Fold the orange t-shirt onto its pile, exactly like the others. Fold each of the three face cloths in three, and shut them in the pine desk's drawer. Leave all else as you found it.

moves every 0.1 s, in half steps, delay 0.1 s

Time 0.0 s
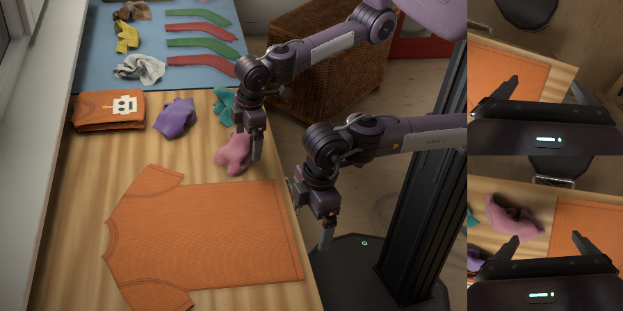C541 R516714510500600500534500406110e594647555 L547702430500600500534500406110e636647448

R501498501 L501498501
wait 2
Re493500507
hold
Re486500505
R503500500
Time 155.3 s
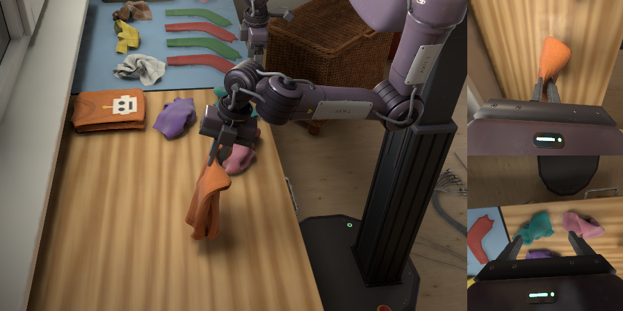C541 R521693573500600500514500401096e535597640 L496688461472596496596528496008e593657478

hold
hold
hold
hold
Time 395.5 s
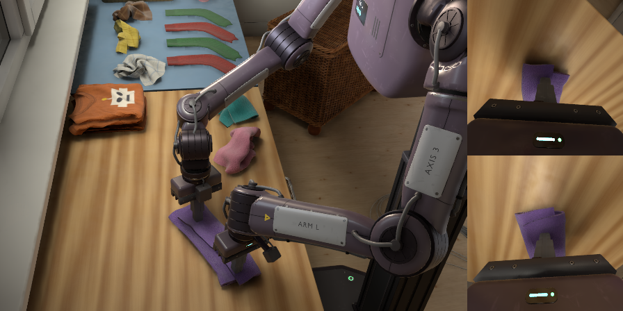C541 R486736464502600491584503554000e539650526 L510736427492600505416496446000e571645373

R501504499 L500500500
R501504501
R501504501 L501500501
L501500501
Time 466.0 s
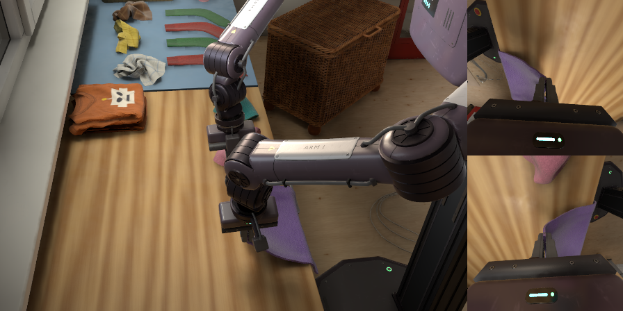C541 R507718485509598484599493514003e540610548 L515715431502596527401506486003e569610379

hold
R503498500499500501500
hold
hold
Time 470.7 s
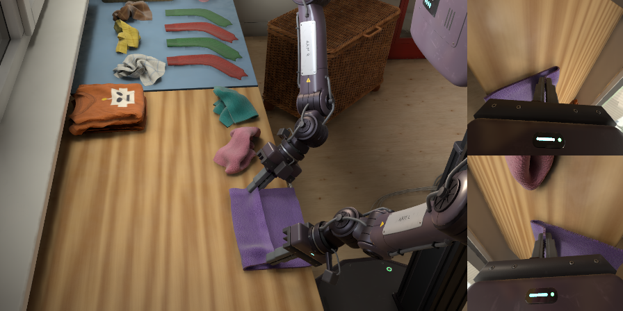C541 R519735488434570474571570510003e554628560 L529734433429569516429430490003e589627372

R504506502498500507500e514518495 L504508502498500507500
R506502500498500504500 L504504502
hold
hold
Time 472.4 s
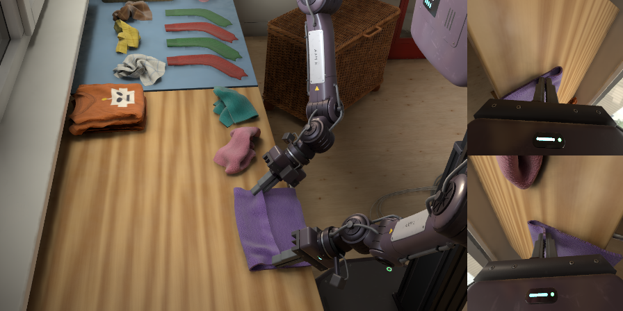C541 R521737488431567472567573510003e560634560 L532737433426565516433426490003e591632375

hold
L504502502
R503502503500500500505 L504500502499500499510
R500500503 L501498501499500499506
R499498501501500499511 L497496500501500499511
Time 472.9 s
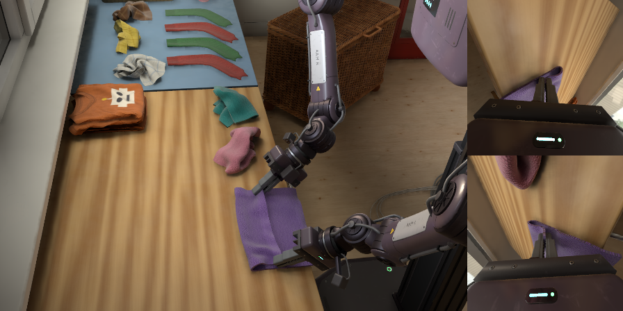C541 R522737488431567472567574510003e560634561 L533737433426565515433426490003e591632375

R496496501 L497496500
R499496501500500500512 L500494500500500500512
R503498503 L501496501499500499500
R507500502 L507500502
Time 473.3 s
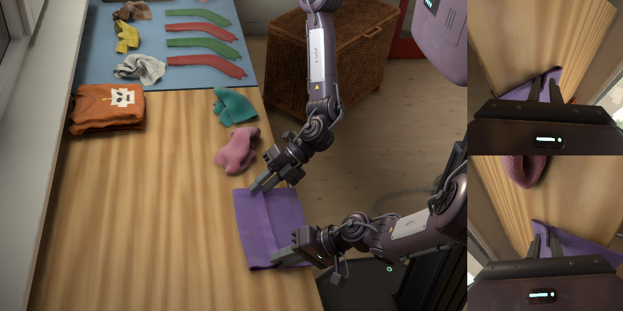C541 R521735488431567473567574510018e560633561 L532735433426565516433427490018e591631374

R514500503501500499500 L516498502
R524498505 L525498504
R534496507 L532496505
R538496505500500500503e514508509 L535496505500500500503e523510495
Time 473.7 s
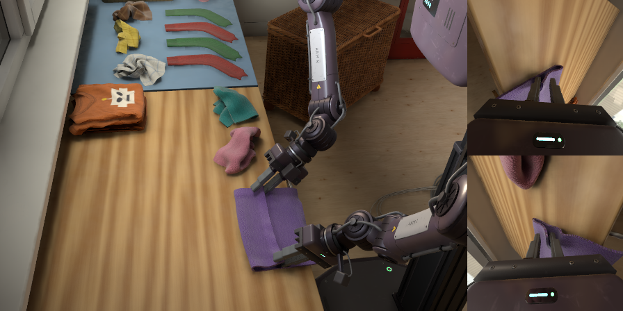C541 R523735488431567473567573510019e560633562 L534735434427566515432427490018e592631374

R539494507497500506500e524518508 L535494505498498507500e527516499
R541490508497498511505e534524507 L537490507497496511505e521522511
R548488510497498514500e542528507 L539488510497496514500e525526515
R552486512495498515500e551532507 L542486510495498515507e535530517
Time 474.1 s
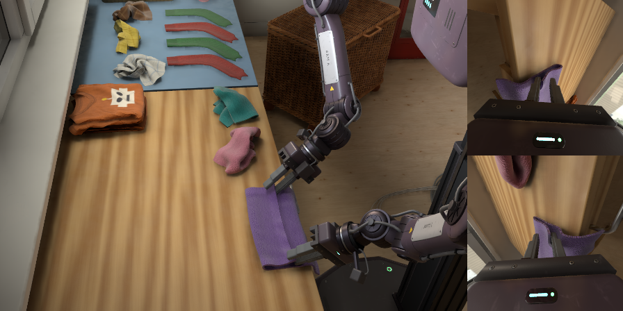C541 R532734490429565472565576510024e565636564 L542734435424564514435425490018e597634374

R552488514497498517500e554532507 L544486508494496517500e535532519
R549490514495498518504e552530503 L542488510494496517500e536534524
R546494511495498518500e552528497 L541494508497498517500e543534525
R542498510497500517503e553528495 L538498508497498517505e547532527
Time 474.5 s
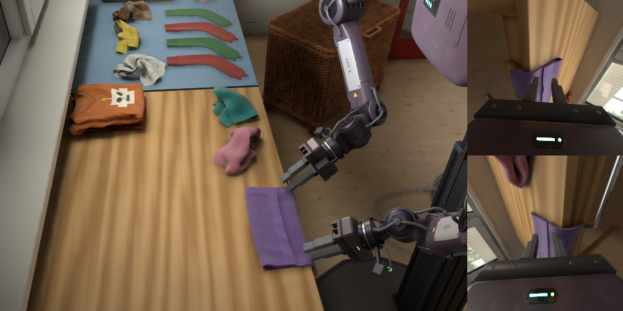C541 R543731492423555469555583508028e576643565 L551731437417555510444417492025e604641378

R538504511497500517500e555526492 L538504508497498517500e549532531
R538508511497500517500e558526489 L537508507497500517500e550530536
R534510510498500516500e559524483 L534510507497500517500e548526537
R527512508498500516503e554522479 L528512507498500516504e545526540
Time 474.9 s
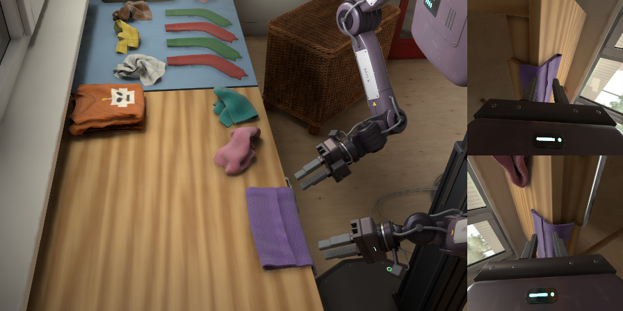C541 R551732495417544467544589507031e588649564 L559732438411544508455411494030e615647384

R515514505498500516500e545520475 L517514503500500514500e536522538
R507514502498500513500e536518471 L507514502498500513500e527518538
R500516500498500510500e531514471 L500516500498500510500e521516537
R500518500498500510500e531514468 L500520500498500510500e519516540
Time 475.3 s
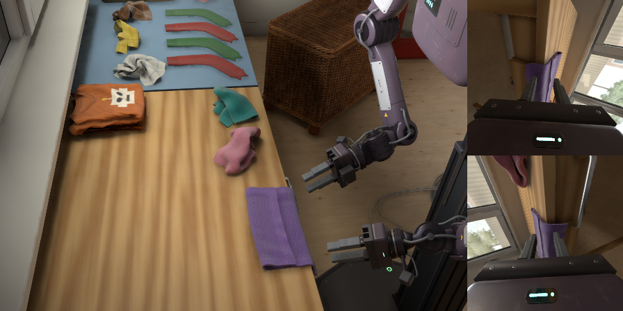C541 R555735496412534466534594505034e598653558 L563735439406534507465406495034e623652392

R500520500498500510500e531514463 L500520500498500510500e518516546
R500520500498500507500e530512461 L500520500498498507500e517514544
R501512501 L503512500
L503504500
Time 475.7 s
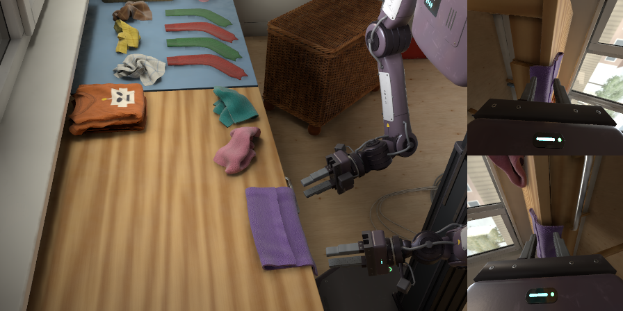C541 R554740496410527466528596504034e605656551 L563739439404528507472404496034e627655402

hold
R500500500
R501498499 L501496501
R502484493501502499500 L500484506500502497500
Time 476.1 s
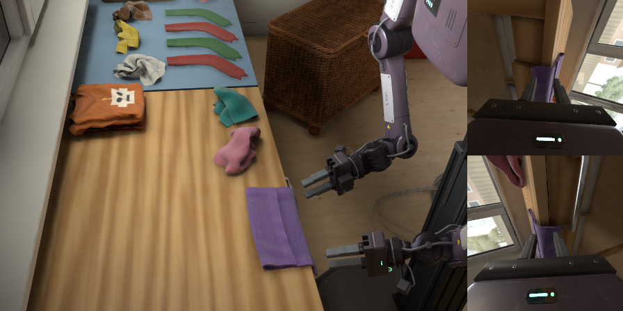C541 R554740496410528466528596504034e606656550 L563740439404528506472404496034e628656403

R500470486503502494500e492488541 L497470511502502496500e503486453
R498466486502500493500e494484549 L493466510502500493500e509482451
R495468489500500492500e493484542 L490466507502500493500e507482455
R486472491500500492500e486486535 L483472502502502493500e497482459
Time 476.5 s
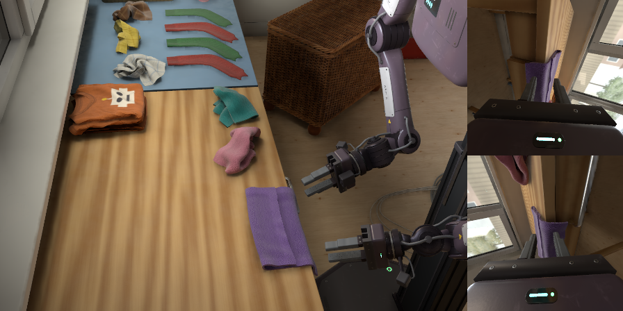C541 R554735494411531467531595505034e604654557 L562735441405531507468405495034e628653395

R475478494502500493500 L473480498502500493500
R461482493500500492500 L461484493502500490500
R452486493500500492500 L453484494502500490500
R455492496502498493500 L456490494502500493500
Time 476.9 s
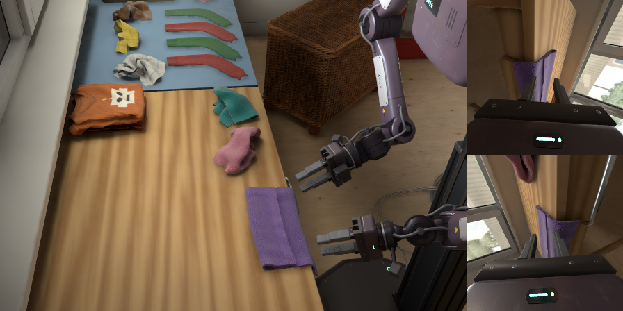C541 R548730492413537467538592505034e600651564 L556730441408537508462408494034e626650387

R463498496500498494500 L463498496
R473506498500500497500 L473506495500502497500
R482510498 L483512497
R492514497 L489514497500500500500
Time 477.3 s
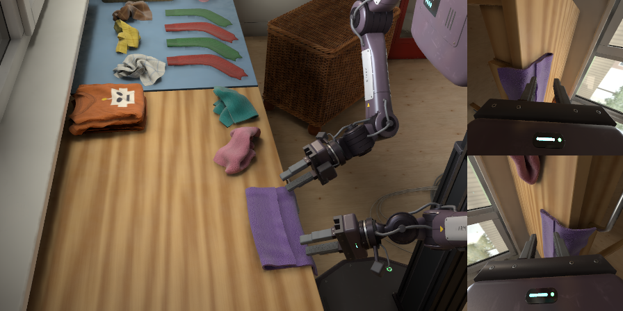C541 R539730491415541467541591506034e595650566 L547730439409541508458409494034e622648384

R497514497 L494514500
R497510500 L496510501
R494506500 L494506500
R486504500 L487502498
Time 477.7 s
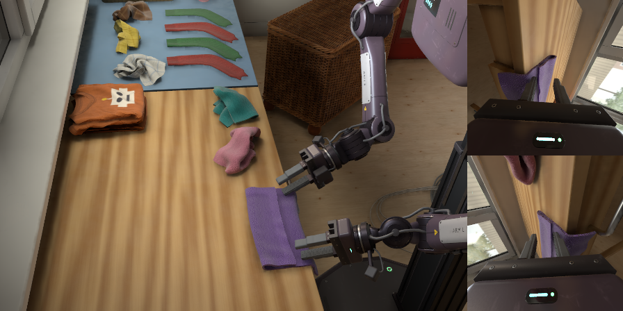C541 R538733490415541467541591506033e595650563 L545733439409541508458409494034e621649386

R482502498 L483502497
R479502498 L480502497
R482502498 L483502497
R483502499 L483500497
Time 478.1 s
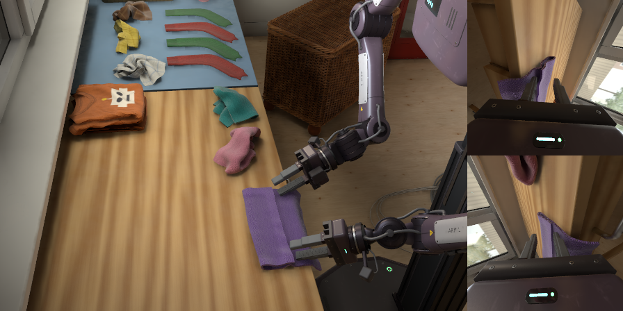C541 R534733490415541467541591506033e594650563 L542733439409541508459409494034e620649386

R484502498 L484500498
hold
hold
hold
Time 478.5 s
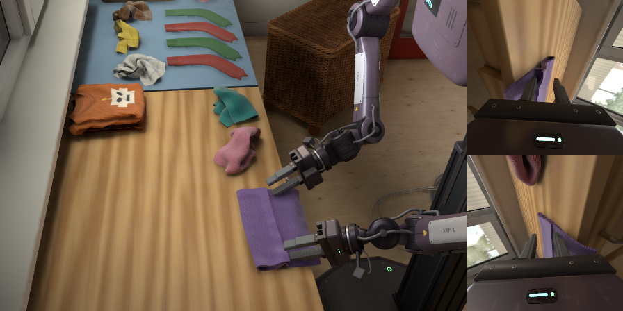C541 R531733489415541467541591506033e593650563 L539733438409541508458409494034e619649386

hold
L500502500
hold
R501498501 L501498499
R500490500 L503490500
R501486501e488492511 L503484500
R504484502 L504484502500498500500
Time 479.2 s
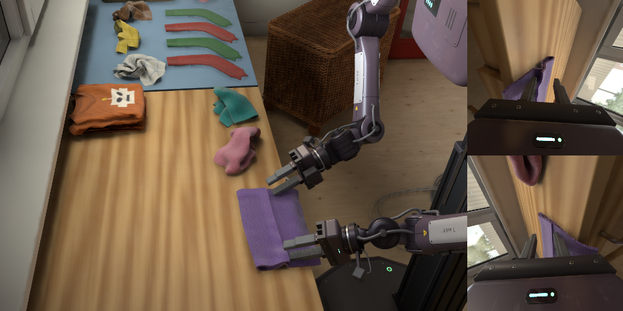C541 R531732490415541467541591506034e592650563 L539732438409541508458409494034e619649386

R515486505499500501500 L516488499499498501500e499498496
R535490508 L537490501498500504500
R551494513498500504500 L551492502500500506500
R556496516500500506500 L558496503500500506500
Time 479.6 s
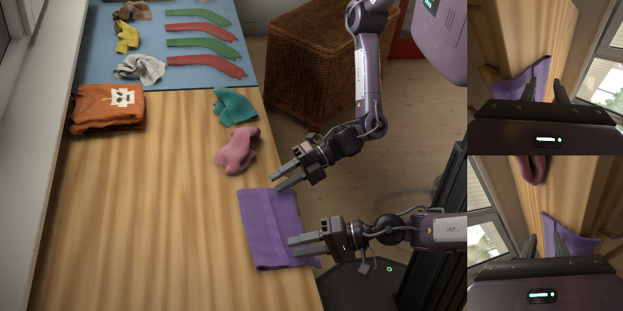C541 R534729490415541467541591506034e592649566 L542729438409540508459409494034e620648384

R559498516500500506500 L559498502500500506500
R558502515498500507500 L559502502498500507500
R553506513500500508503 L555508503498500507500
R548508510500500508500 L548510504498500507500
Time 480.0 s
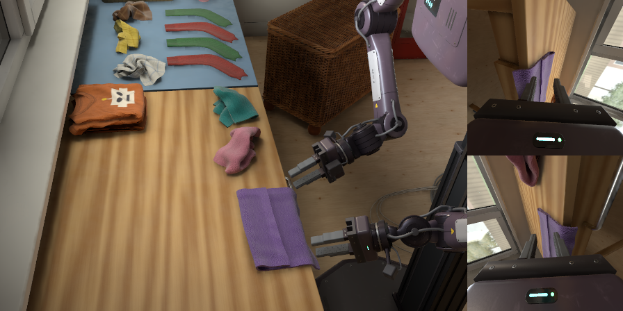C541 R547729494413537467537593505034e599650566 L555729438407536508463407495034e626649386

R536512510498500507500 L537512501498500507503
R521516505498500507500e529510478 L520514501500500508500e522512529
R508520503498500507500e529510475 L508520500e522512535
R503526500e531510471 L507526502498500504500e520512539
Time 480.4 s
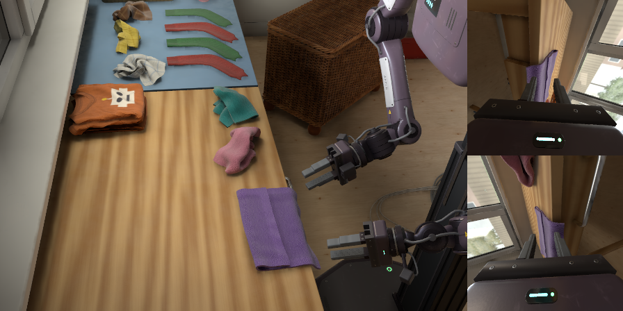C541 R555733496411531466531595505037e607653561 L563733439405531508469405496034e632652393

R503532500498500504500e532512464 L503530500498498504500e520514547
R503536500500500506500e533516450 L501536501500498506500e517516556
R503532500e526512454 L503532500e511514550
L504516499
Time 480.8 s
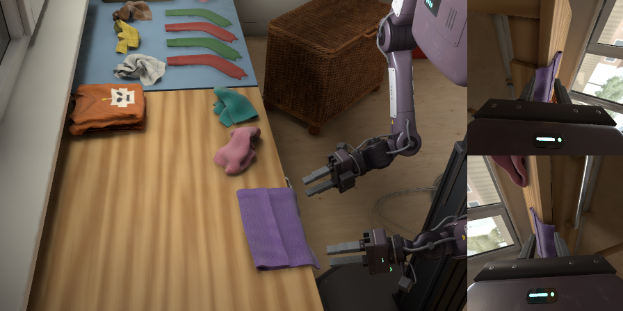C541 R555740496410527466528596504037e614656551 L563740439404527507473404496037e636655404

R501502501
R501500501
hold
R499502499499500501504 L499502501499502501504
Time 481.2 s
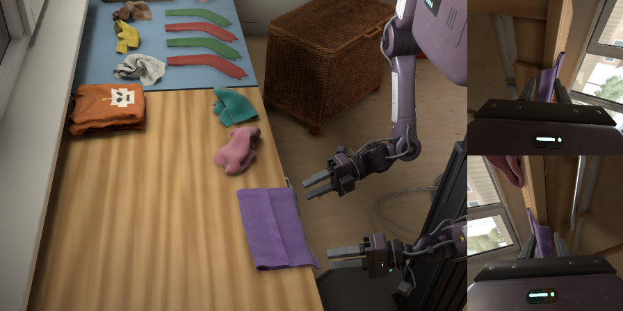C541 R555741496410528466528596504037e614656551 L563741439404527507472404496037e636655405

R494506497 L493506501
R489506497500500500507 L486506500500500500507
R486506497 L483504499500500500500
R483504497 L483504499
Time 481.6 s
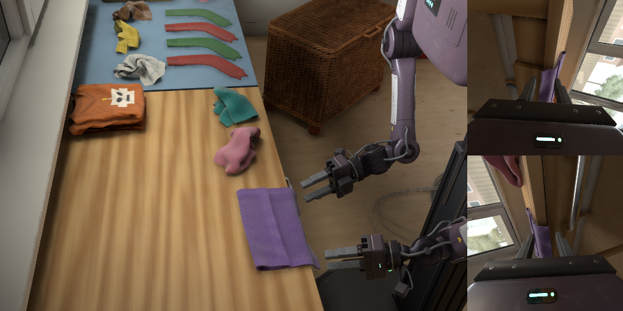C541 R554742495410527466527596504044e614656549 L562742439404527507473404496037e635656406

R479500492 L480502499
R476498492 L476498501
R473500492 L473498501
R478500494 L475500499
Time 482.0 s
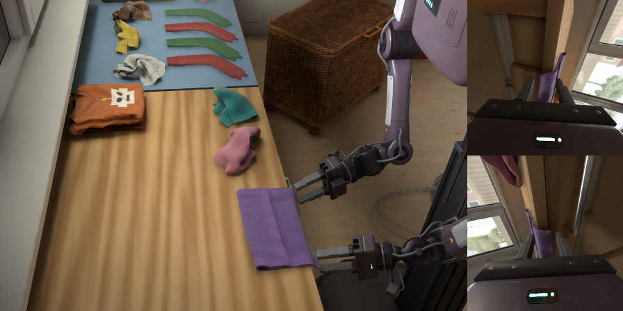C541 R549742494410527466527596504044e612657548 L557742439404527507473404496044e632656407

R482498495 L482500501
R489498497501502501496 L490498501500500500496
R497496500 L497494500
R506492500500500500485 L503492500500500500484
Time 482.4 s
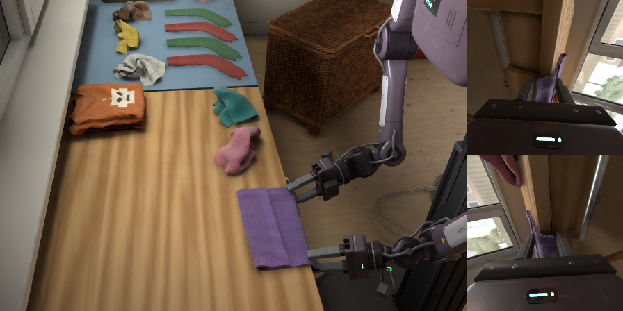C541 R544742493410527466527596504044e610657547 L552742439404527507473404496044e630656407

R510492502 L510492502
R513492502499500501490 L511492503500500500475
R511492503 L511492500
R510494502500500500491 L510494502500500500491
